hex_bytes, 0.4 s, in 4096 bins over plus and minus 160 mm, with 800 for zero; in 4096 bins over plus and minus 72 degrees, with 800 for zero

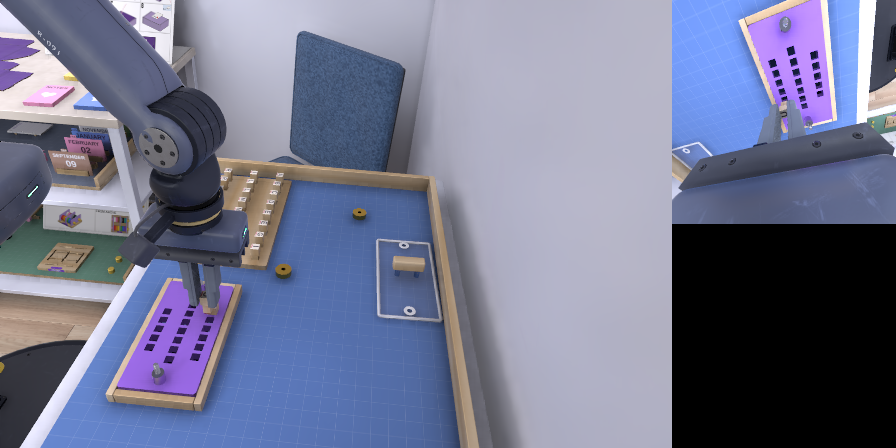R -142 436 423, -1 100 0, -100 -1 9, 12. Base. Camera 518, 3 60 80, 100 -5 0

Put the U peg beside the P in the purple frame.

7FE808850800800800FFF800800800
